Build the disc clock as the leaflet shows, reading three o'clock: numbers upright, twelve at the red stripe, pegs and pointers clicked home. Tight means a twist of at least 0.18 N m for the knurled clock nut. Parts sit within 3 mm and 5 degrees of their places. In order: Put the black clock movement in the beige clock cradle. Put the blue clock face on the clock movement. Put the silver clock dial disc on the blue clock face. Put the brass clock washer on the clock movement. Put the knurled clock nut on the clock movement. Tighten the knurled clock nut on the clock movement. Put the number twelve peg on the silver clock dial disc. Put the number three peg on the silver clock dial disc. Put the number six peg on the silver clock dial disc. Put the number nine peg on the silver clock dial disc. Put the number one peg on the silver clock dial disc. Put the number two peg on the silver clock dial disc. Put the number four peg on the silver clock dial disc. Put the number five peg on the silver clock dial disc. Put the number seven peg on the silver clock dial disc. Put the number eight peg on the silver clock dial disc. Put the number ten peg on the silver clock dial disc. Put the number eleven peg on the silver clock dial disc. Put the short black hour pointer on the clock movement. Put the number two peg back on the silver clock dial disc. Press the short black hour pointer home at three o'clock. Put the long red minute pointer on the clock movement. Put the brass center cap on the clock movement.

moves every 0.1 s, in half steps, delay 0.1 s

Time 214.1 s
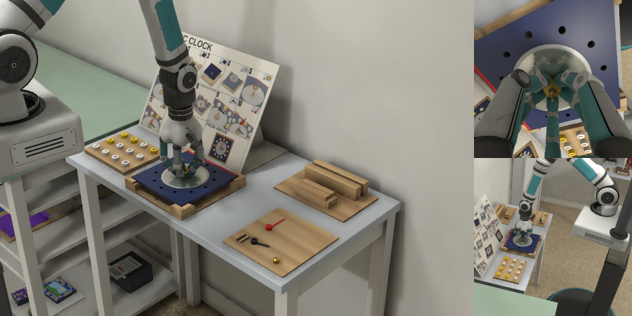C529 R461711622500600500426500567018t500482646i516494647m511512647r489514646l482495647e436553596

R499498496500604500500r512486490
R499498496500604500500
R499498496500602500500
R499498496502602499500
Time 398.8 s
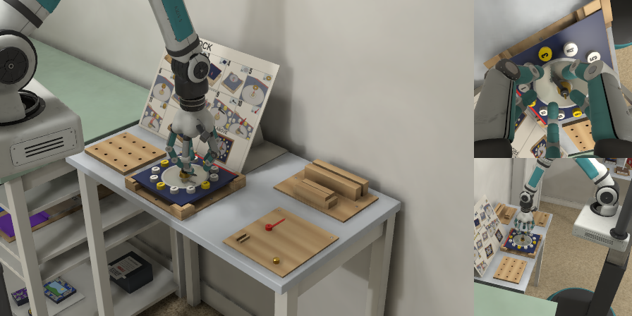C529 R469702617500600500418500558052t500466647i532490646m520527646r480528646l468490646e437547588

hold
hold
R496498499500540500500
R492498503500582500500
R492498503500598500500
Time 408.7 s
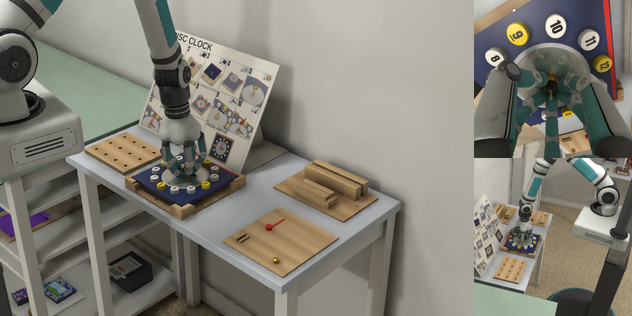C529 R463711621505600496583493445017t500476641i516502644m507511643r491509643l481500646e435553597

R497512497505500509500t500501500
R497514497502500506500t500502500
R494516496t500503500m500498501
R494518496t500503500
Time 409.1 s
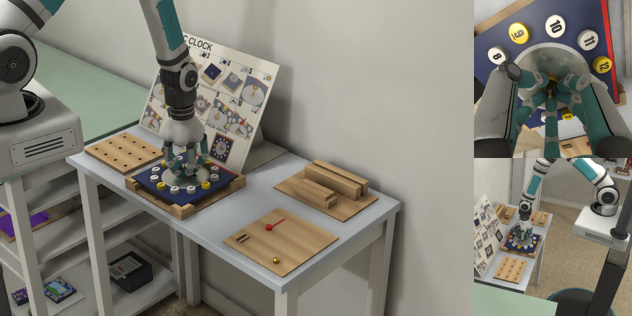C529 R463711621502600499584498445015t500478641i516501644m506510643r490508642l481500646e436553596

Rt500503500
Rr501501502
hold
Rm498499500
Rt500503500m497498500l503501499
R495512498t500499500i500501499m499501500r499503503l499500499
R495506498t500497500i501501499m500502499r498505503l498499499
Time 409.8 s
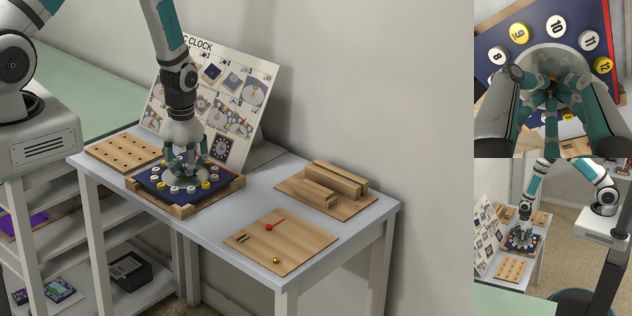C529 R463711621502600499584498445014t500480641i517501645m508510644r490509642l480500646e436553596

R494502496m501503499r498505503
R494498496r498505503
R497496497503500501500t500501500m501502500r498504502
R497496497503500503500i499500499m501501500r499503501
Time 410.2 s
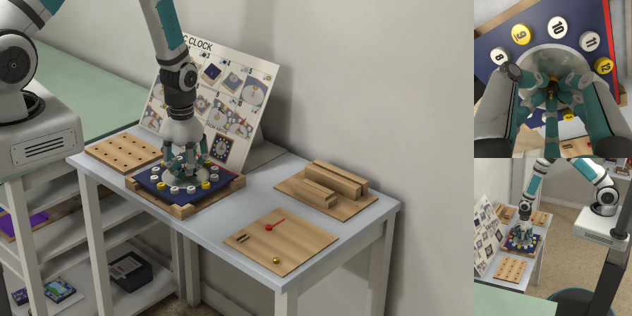C529 R462711621501600498584498445020t500477641i518502644m509512643r489512644l479499645e436553596

R496498499503500503500t500502500m501501500r500500499
R496500499i498500500m501500500r501498498
R496500499t500500501i500499500m502501500r500499498l499499500
Rr500500499
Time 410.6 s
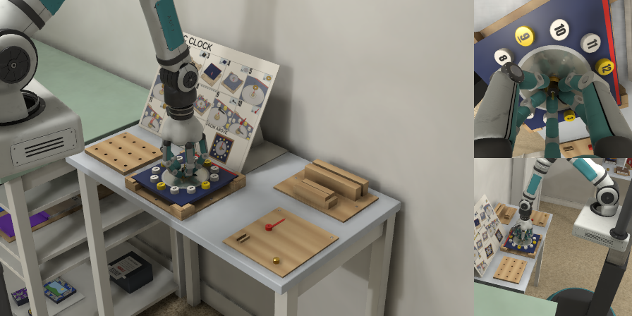C529 R461711621500600500584500445021t500479641i518501644m510514643r488513644l479499645e436553595

hold
hold
hold
Rm500499501
hold
hold
hold
hold
Rm500499500
hold
hold
hold
hold
Rm499499500
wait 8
Rm500498500
hold
hold
Rt500495503i501494503m502503500r500503504l497494502
Rt500493504i509491503m505507499r495510502l495493502
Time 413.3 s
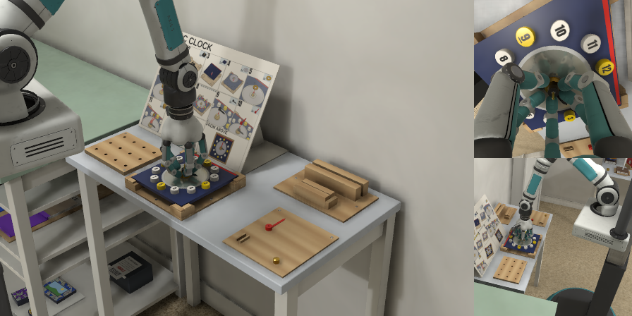C529 R461710622500600500584500445022t500478642i518500644m510514644r488513643l478498645e436552595

hold
Rt500497502m505507499r495508500
R499498498m505507502r493510501
Rm503504503r492511502
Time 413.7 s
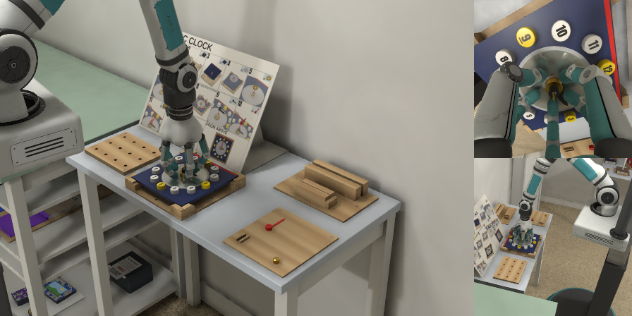C529 R461711622500600500584500445039t500472646i526492647m515521643r483523645l473492647e436553595

Rm501501503r492511501
Rr492511501
Rr492511500
hold
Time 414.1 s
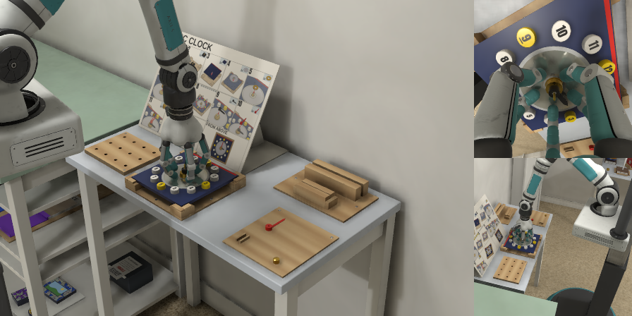C529 R461711622500600500584500445052t500471647i527492647m517524646r474536647l473491647e436553595

hold
hold
R501500497
R504502499
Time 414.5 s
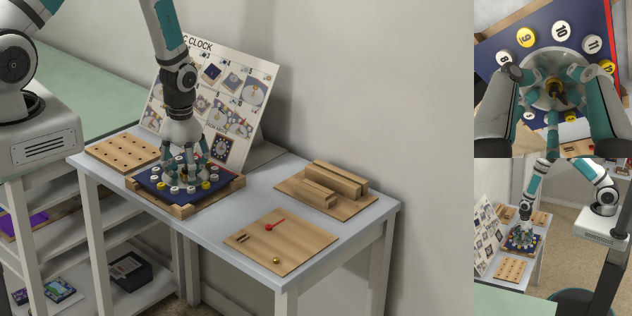C529 R461711622500600500584500445057t500471647i527492647m517523646r469542647l473491647e436553596

R501504497500498500500
hold
R499500498500498500500
hold
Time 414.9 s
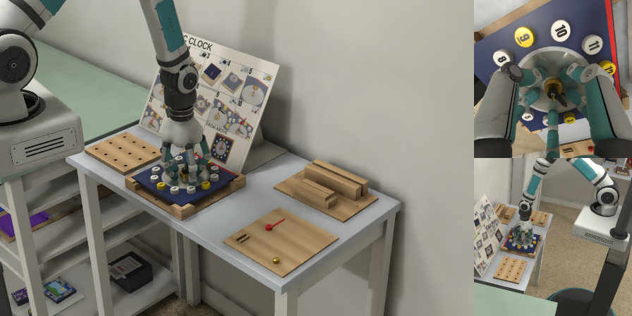C529 R461712622500600500584500446057t500471647i527492647m517523646r469542647l473491647e437553596

hold
Rt500510500i492502501m495493501l509503500
Rt500512502l508502501
Rt500512501i492502501m495493501l508502501
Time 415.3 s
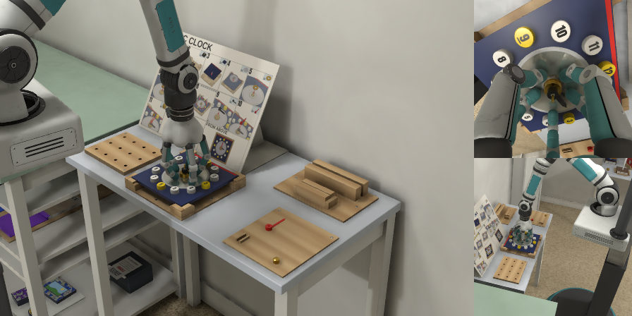C529 R462711622500600500585500447049t500479648i522493648m514519648r469542647l478493648e437553596

Rt500516498i492502500m495493500l508502500
Rt500517496i492503500m495493500l508503499
Rt500518495i491503499m495493500l509503499
Rt500523489i489504497l509503498
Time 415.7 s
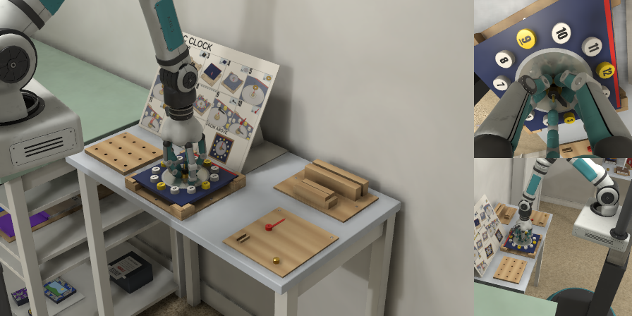C529 R461711622500600500585500447042t500485651i516495649m512517650r469542647l482495649e436553596

Rt500530481i487504494m493491497l511502497
Rt500534476i487504494m493490496l513503495
R504506492t500533475i488503494m494489496l513502495
Rt500533475
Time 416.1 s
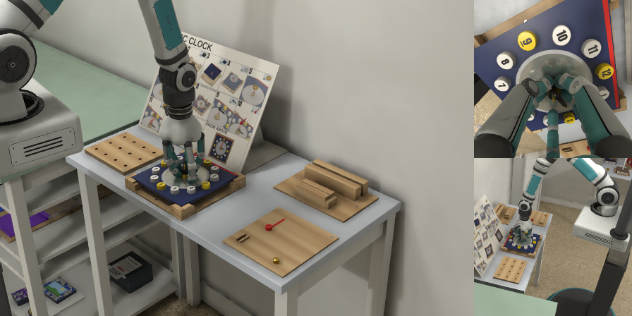C529 R461711623500600500585500447041t500488649i514497649m510518651r469542647l482496651e436553596

hold
R505506490501496502500
R507508489498470501500
R506510487498442501500t500502499
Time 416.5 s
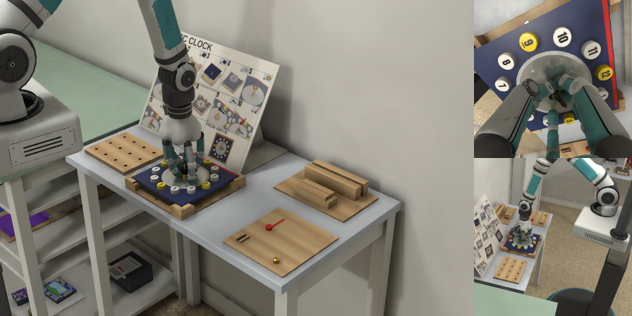C529 R461710623500600501589500455035t500495645i513498648m511517652r469543647l482496651e436553596

R506508487498430501500t500502498m494490496
R505508485498428501500t500503497
R504510486497426499500t500506496m495492497
R504512486499426498500t500509495m495492497
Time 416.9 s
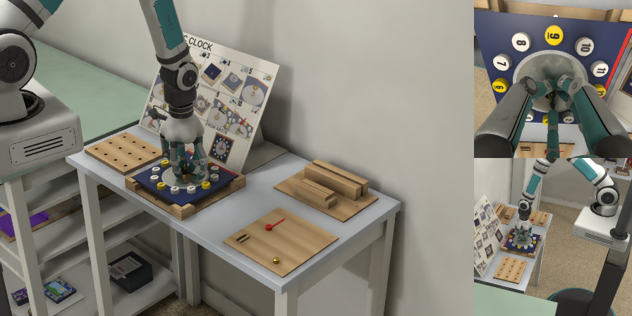C529 R461710623499600501600501505035t500491646i511498648m508513651r469543647l483487652e436553596

R503512484499426498500t500512495m495492497
R507510485497430499500
R510510486497456499500
hold
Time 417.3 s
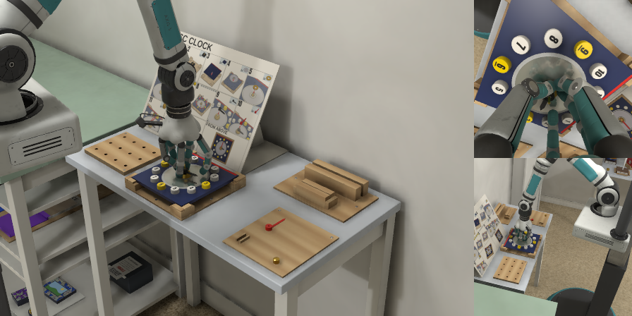C529 R459710623499600501588501548032t500495645i511499647m507513651r469543647l486487651e436553596

hold
R516510486499496496500
hold
hold
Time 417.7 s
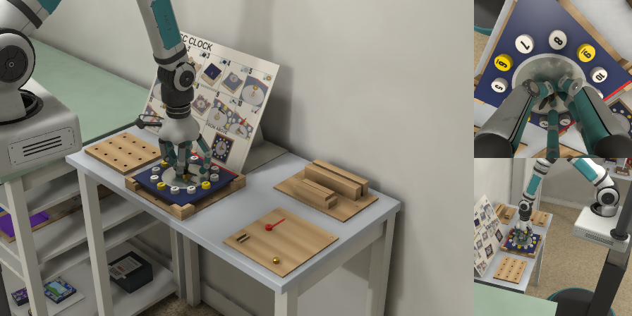C529 R459710623499600501587501549032t500495646i511499647m508512651r469543647l487488650e436553596

Rt500489502i507495501m505507501l492498501
Rt500487501l491499501
Rt500487501i507495501m505507501l490504501
Rt500487500i508497500m505507500l490505500
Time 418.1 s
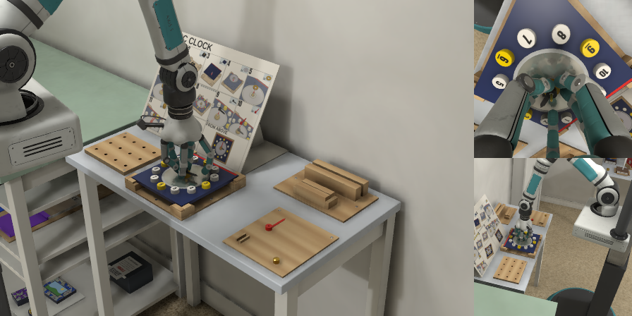C529 R462710622499600501587500549042t500487644i518494649m512518652r469543647l480488651e437553595

Rt500487499i508497500m505507500l491500500
Rt500487498i508497499l493496499
Rt500483501i508497499m504508500l493494500
hold
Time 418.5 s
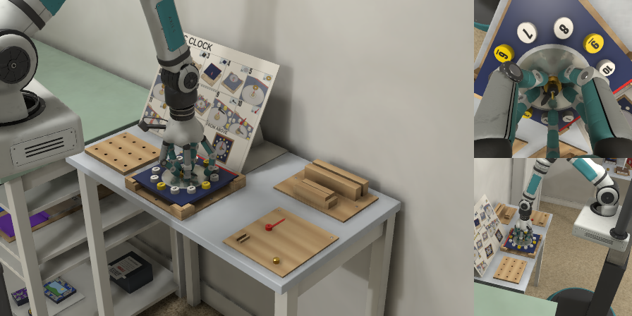C529 R462711621500600500587500550054t500471643i526491647m514519650r469543647l473488649e437553595

hold
Rt500499504i505499500m506508504
Rt500501503m507509504l496495503
Rt500502502m508510504l495494503
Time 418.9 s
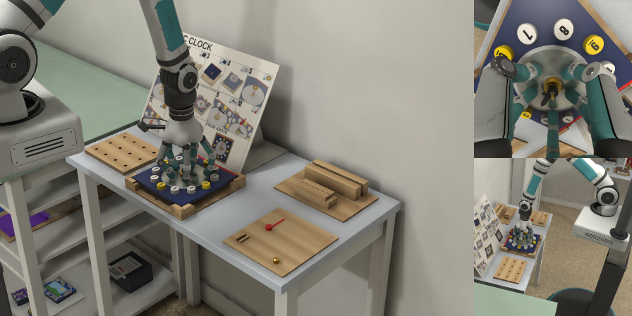C529 R462711622500600500587499550061t500464647i531490647m515523650r469543647l471486650e436553596

R499504498501498502500m511512504l495494503
R497504497499480503500m512513504
R497504497498464501500l495496501
R499506496500472500500
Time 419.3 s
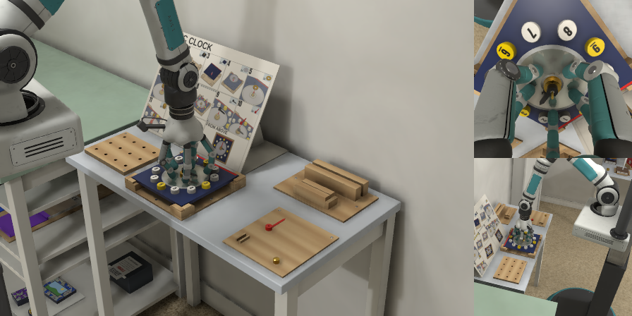C529 R462710622500600500579500561066t500465647i533490647m519530653r469543647l468481652e436553595

Rm498493498l502507498
Rm497489496l503511497
Rm496487496l505509497
R496504495t500513499i510496499m507504498r507491500l491502498
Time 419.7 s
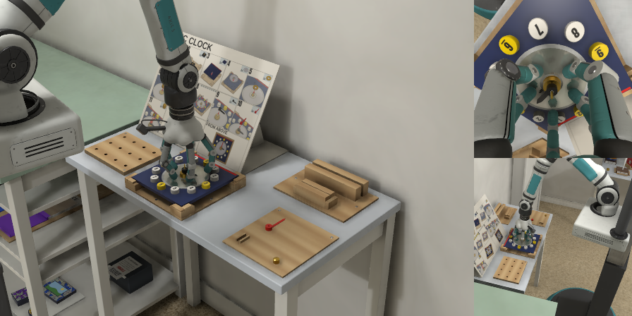C529 R462711622500600501576499565061t500465648i533490647m517522650r469543647l470490649e437553595

R496502495498498501500t500512503i511496500m497496497r505494503l492499499
Rt500512502i512496500m494494500r505494503l492498498
Rt500514500i511496500m492493501r505493503l493496498
Rt500515498l492496498
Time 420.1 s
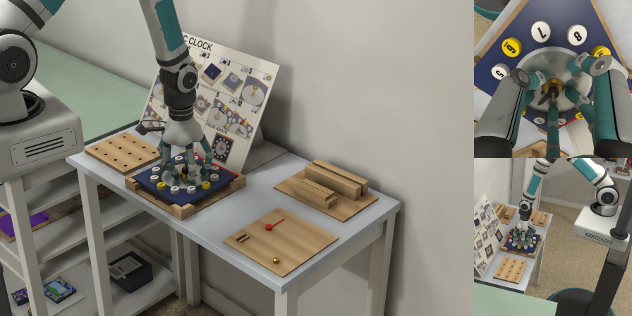C529 R462711622500600500576500565042t500480650i545485647m514518649r474536650l462488647e436553596

Rt500518495r505493502l489495500
Rt500522491r504493502l490497500
Rt500528484m499498499r504492501
Rt500532478i501500500m498497499r503492501
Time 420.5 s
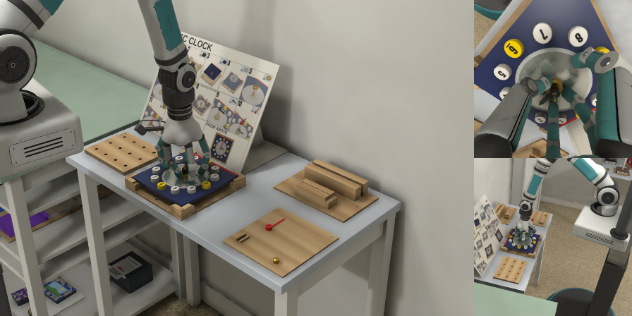C529 R461711621501600500576499566034t500487650i550483647m512519650r477533652l451484647e436552596

Rt500533475r503492501
Rt500532474r502491501
Rt500526475r503490500
Rt500524477r504489499
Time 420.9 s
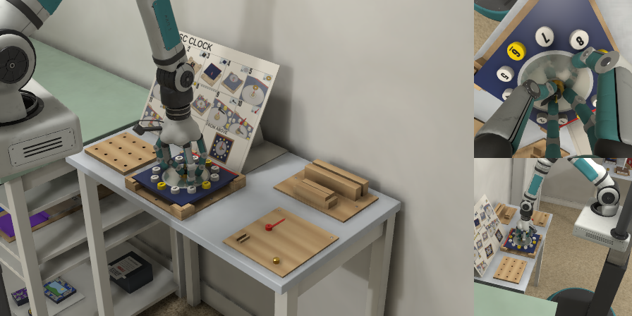C529 R460710621502600500576499565028t500496645i550483647m512521651r478530654l450484646e436552596

Rt500509489m504506501r495504501
Rt500485503m505506499r491508500
Rt500485503m507505499r493505498
Rt500485503m506506499r494506499
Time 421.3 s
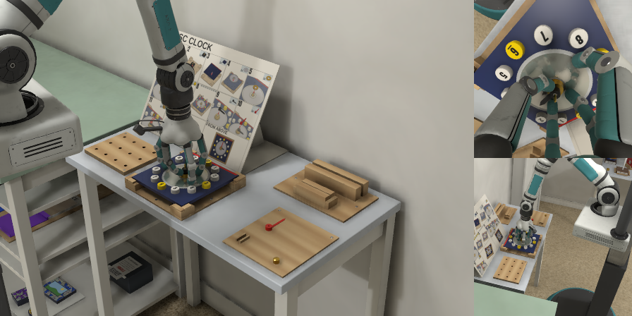C529 R461710621501600500576499565039t500487645i550483647m516526651r475530653l450484646e436552596

Rt500485502m506507500r497508498
Rt500485501m503505500r499509498
Rt500486498r499511498
Rt500485498m501503500r497516499
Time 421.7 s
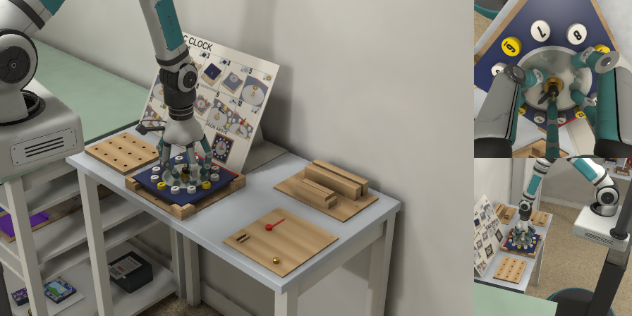C529 R462711622501600500576500565059t500471646i550483647m520531650r474538650l450484646e436553596

Rt500490500m502504501r493517501
Rt500496501m503505502r495508502
Rm504506502r496496502
Rm504505502r497488503
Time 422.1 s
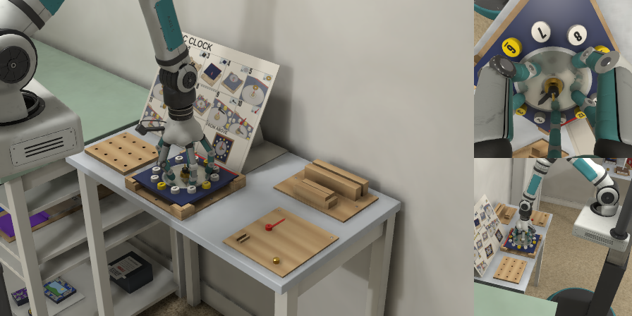C529 R461711622501600500576499565074t500461646i550483647m521533651r470549651l450484646e436553596

Rr494485502
R499502496
R496500495m496494498r505493498
R496494495498502505500m496495498r507498498
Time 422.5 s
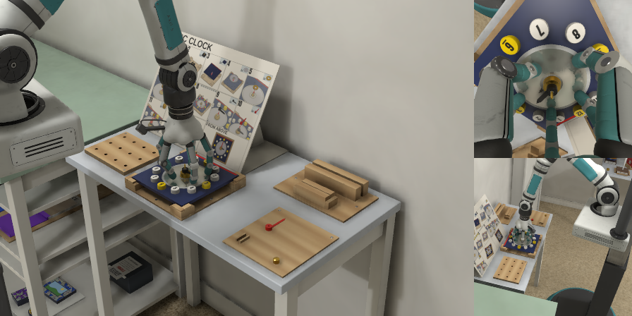C529 R462710622501600500575499566072t500462646i550483647m523536652r466539653l450484646e436552596

R498488494m497496499r510503498
R501488497t500499500m501500498r503504497
R499494498501500502500t500498500m502501498r497504497
Rm503502498r494502497
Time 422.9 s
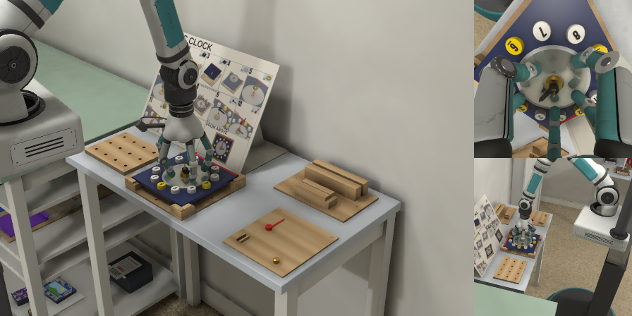C529 R461709622499600500576501565068t500461646i550483647m521532649r474541649l450484646e436551595

Rm502501498
Rm502501498r498501498
R499496498m501500499r499501499
R499494498501500497500
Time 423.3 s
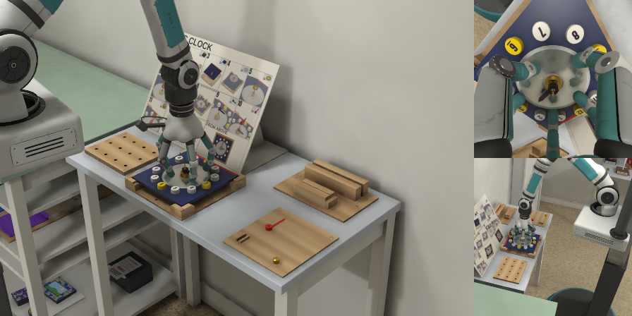C529 R461709622499600500576501565073t500460646i550483647m523533647r469543647l450484646e436551595

hold
hold
hold
Rt500495502i506498501m503503501r498502501l494498501
Rt500482504i522493501m511514503r492511502l477492501
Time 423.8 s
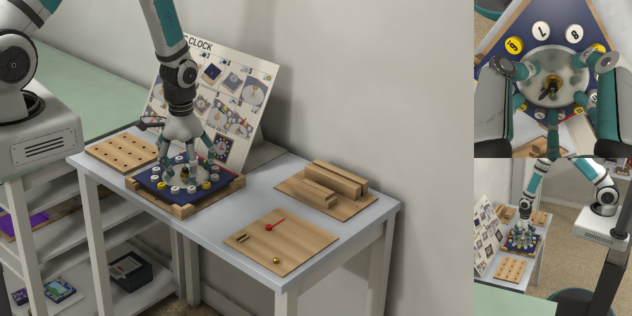C529 R461708622500600500576500565074t500459647i552483647m524533647r469543647l449483647e435551595

Rt500469504i542487495m519526503r485521502l458486495
Rt500459499i549484486m524533499r482525499l452484487
Rm519526497r486519497l462488483
Rt500481496i519494489m511516496l478493487
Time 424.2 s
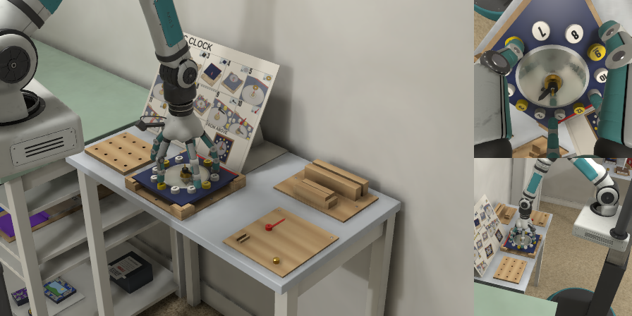C529 R461708622500600500576500565150t500417649i601467638m548566649r450568648l399467638e435551595

Ri509497493l489496491
Ri507498494m502503499
Rt500502500i506498495m500500499r500499500
Rt500508500m498497500r502497500
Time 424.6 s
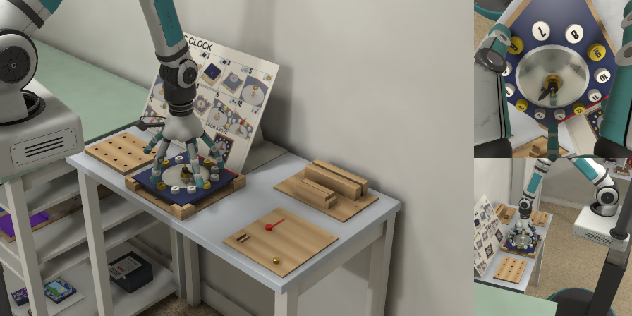C529 R461708622500600500576500565158t500410647i611464630m552572647r448572647l391464633e435551595

Rt500511500m496494500r504494500
Rt500511499m495492500r506492500l496499496
Rt500508500m494492500r506492500
Rt500506500m494492500r506492500
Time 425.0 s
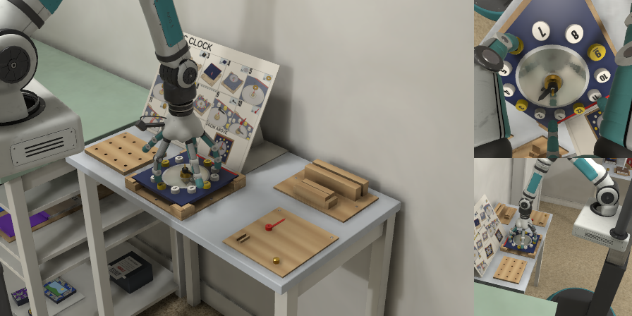C529 R461708622500600500576500565139t500424647i613463629m546563647r454563647l392465633e435551595

Rt500505500m494492500r506492500
R501498496500502500500t500505500m494491500r507491500
Rt500505500m494491500r507491500
R499498498t500506500m493491500r507491500
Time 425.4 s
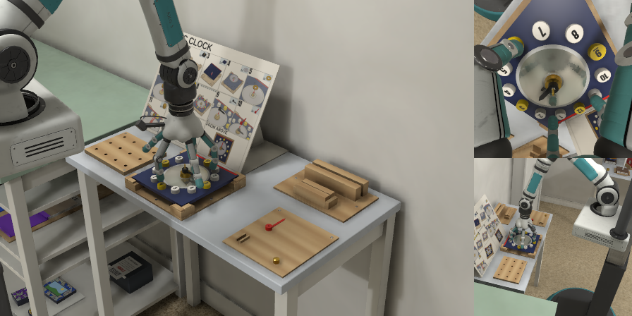C529 R462708621500600500576500565118t500430647i613463629m539553647r462553647l392465633e435551594

Rt500507500m493491500r506491500
Rt500508500m493491500r506491500
Rt500508500m493491500r507491500
Rt500508500m493491500r507491500
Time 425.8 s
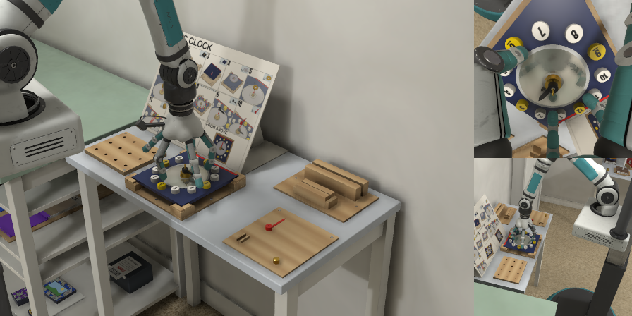C529 R461708622500600500576500565094t500439647i613463629m531543647r469542647l392465633e435551595

R499500498500502500500t500508500m493491500r507490500
Rt500509500m493490500r507490500
Rt500510500m493490500r507490500
Rt500510500m493490500r507490500
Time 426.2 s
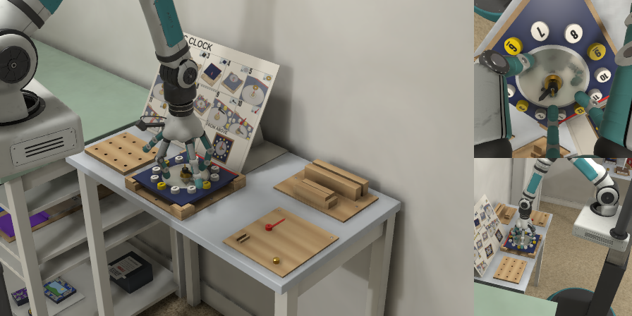C529 R461709622500600500577500564068t500450647i613463629m523531647r478531647l392465633e435551595

Rt500511499m493490499r507490499
R499498496502502499500t500511499m496495499r504495499
Rt500511500m497495500r504495500
R501500497t500511500m498497500
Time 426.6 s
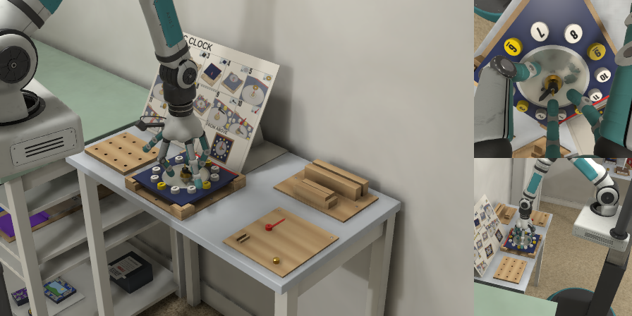C529 R461709622500600500578500563045t500464646i613463629m517523647r484522647l392465633e435551595

Rt500511500m498497500
Rt500505498i498501501m496495498r504495498l496499497
Rt500501500i500500501m500499500r500500499l496499496
Rt500502500r499501500l496499496
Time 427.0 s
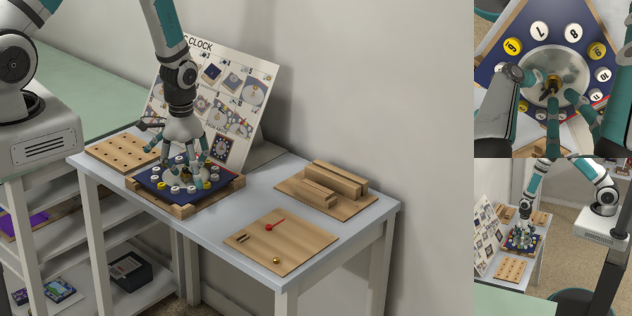C529 R462709622500600500578500563033t500473646i612464630m514519646r487518646l390464631e435551595

R499498498500502500500t500508497i499500501m496495497r503495497l499500499
R499500498t500517492i496501503m491488493r509488493l506502505
Rt500499501i501500500m501502501r499501501l499500499
R499502496
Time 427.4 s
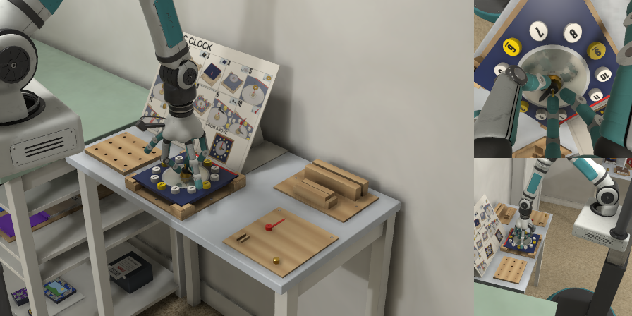C529 R462709622500600500578500563015t500484642i611464631m509513643r491512642l391465632e436551595

R499502496t500491505
R499504498
hold
R499502498
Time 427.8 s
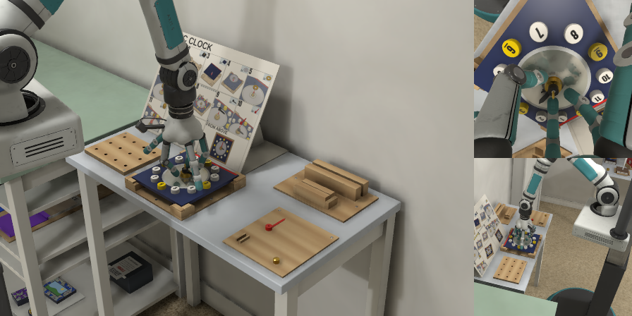C529 R461710622500600500578500563033t500475647i613463629m515520647r486519647l387464629e436552595

R499502498
R499504498
hold
R499502496
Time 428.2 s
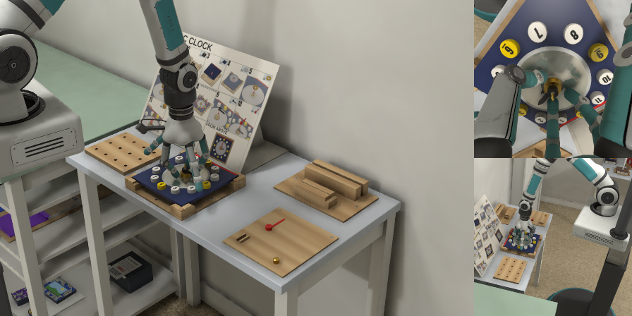C529 R461711622500600500578500563034t500475647i613463629m515520647r486520647l387464629e436553596

hold
hold
R501500497
hold
R499500498
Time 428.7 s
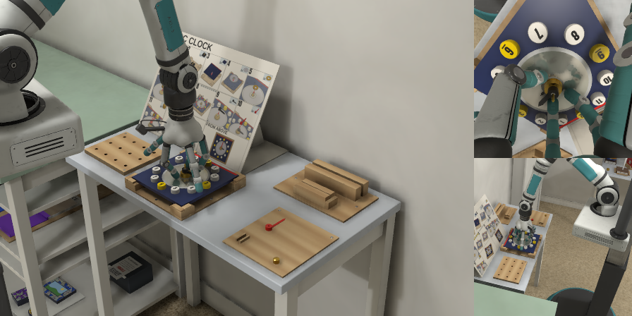C529 R462711622500600500578500563034t500475647i613463629m515520647r486520647l387464629e437553596

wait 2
Rt500501500m499499500r501499500
Rt500505500m497496500r503497500
R499500496t500508500m495494500r505494500
Rt500510500m494492500r504494500
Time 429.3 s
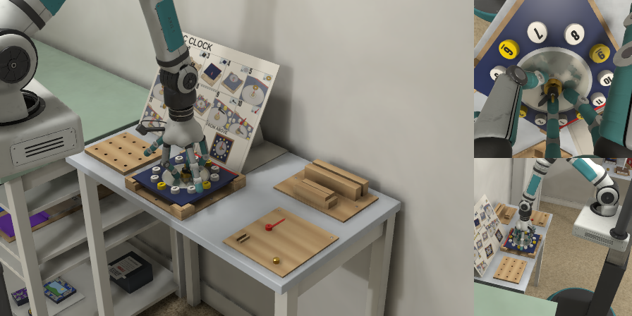C529 R461712622500600500578500563026t500479647i613463629m513517647r488517647l387464629e437553596

R499502498t500506500m497495500r500499500
Rt500502499m499498499r501498499
Rt500510493i498501502m495493494r506491494l503501503
Rt500518489i495501505m490486490r511484490l505501504
